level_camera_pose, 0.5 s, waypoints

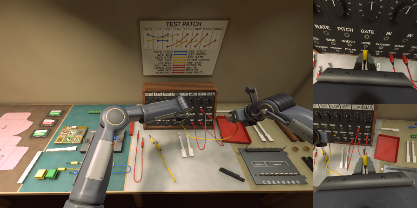R 346 485 433, -10 84 53, 98 0 19, 12. L 118 635 571, -1 90 44, 100 0 1, 13. Base. Head 0 42. Camera 746, 0 67 74, 100 0 0
R586621358490584553598500519012 L530659393499590544600500501013 B500500500 E500500

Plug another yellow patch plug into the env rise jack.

R586621358490584553598500519000 L529662398499590544600500501000 E499500
